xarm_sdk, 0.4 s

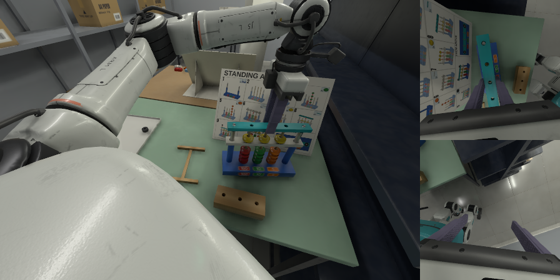R 250 -340 287, 0 0 -100, 0 -100 0, 128. L 509 196 202, 0 0 -100, -72 -69 0, 32. Base. Head 46 44. Camera 127 59 492, 50 52 -69, 72 -70 0
right.set_servo_cartesian([250.4, -339.8, 286.7, -180.0, 0.0, 0.0])
right.set_gripper_position(850)
left.set_servo_cartesian([509.2, 196.0, 202.3, 179.9, -0.3, -46.3])
left.set_gripper_position(209)
base.move(0.0, 0.0, 0.0)
head.move(45.9, 44.0)

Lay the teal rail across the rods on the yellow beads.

right.set_servo_cartesian([250.6, -340.0, 286.8, -180.0, 0.0, 0.0])
left.set_servo_cartesian([509.8, 196.5, 192.8, 179.9, -0.2, -46.1])
left.set_gripper_position(3)
base.move(-0.2, 0.0, 0.0)
